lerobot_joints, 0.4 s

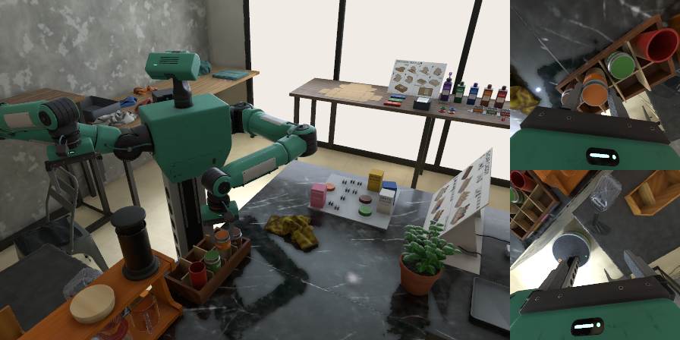R joints 6 114 21 117 -55 102 -146, 384 -429 355, 0 0 -100, 0 -100 0, 110. L joints 96 7 -93 89 -85 88 -114, 548 -81 122, 0 1 -100, -27 -96 -1, 49. Torso joints 668. Base. Camera 1383 -400 863, -77 41 -49, 49 87 -3
{"right_j1.pos": 6.1, "right_j2.pos": 114.1, "right_j3.pos": 21.4, "right_j4.pos": 116.6, "right_j5.pos": -55.5, "right_j6.pos": 101.7, "right_j7.pos": -146.5, "right_grip.pos": 100, "left_j1.pos": 95.7, "left_j2.pos": 7.5, "left_j3.pos": -93.4, "left_j4.pos": 88.9, "left_j5.pos": -84.6, "left_j6.pos": 87.6, "left_j7.pos": -114.3, "left_grip.pos": 45, "t1.pos": 668.2, "forward.pos": 0.0, "left.pos": 0.0, "turn_left.pos": 0.0}

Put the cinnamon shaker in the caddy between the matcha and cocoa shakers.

{"right_j1.pos": 6.2, "right_j2.pos": 114.1, "right_j3.pos": 21.4, "right_j4.pos": 116.6, "right_j5.pos": -55.5, "right_j6.pos": 101.7, "right_j7.pos": -146.5, "right_grip.pos": 100, "left_j1.pos": 93.0, "left_j2.pos": 7.4, "left_j3.pos": -95.4, "left_j4.pos": 89.1, "left_j5.pos": -87.2, "left_j6.pos": 85.2, "left_j7.pos": -114.0, "left_grip.pos": 39, "t1.pos": 668.3, "forward.pos": 0.0, "left.pos": -0.1, "turn_left.pos": 0.0}
